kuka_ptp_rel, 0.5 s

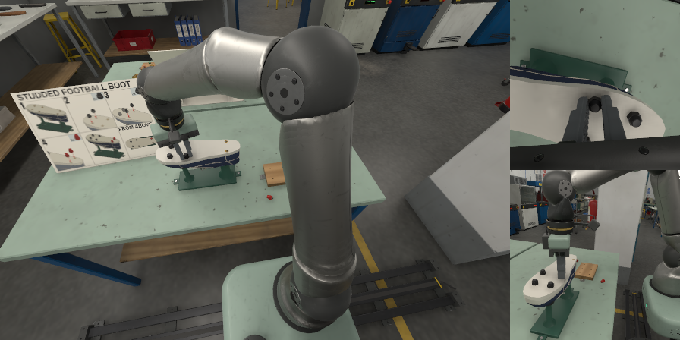R joints -10 21 32 97 -12 65 -153, 445 287 181, 0 0 -100, -32 95 0, 15. Torso joints 447. Camera 6 138 631, 60 -10 -79, -16 -99 0

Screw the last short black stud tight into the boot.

PTP_REL {A1 -7.82, A2 -1.24, A3 -10.11, A4 -0.07, A5 4.06, A6 -0.40, A7 55.63}
GRIP(0.0)
